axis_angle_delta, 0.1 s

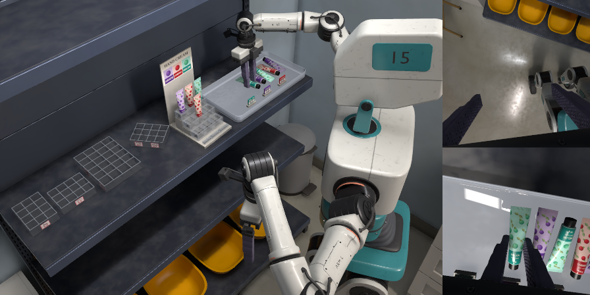R 512 -409 1019, -8 3 -100, -41 -91 1, 27. L 269 331 1106, 0 0 -100, 0 -100 0, 128. Base. Camera 93 974 2079, 27 -66 -70, -94 -33 -4

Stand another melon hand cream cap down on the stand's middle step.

right position: 0.0 0.0 0.3; gripper: 1.9
base: 0.0 0.0 0.0
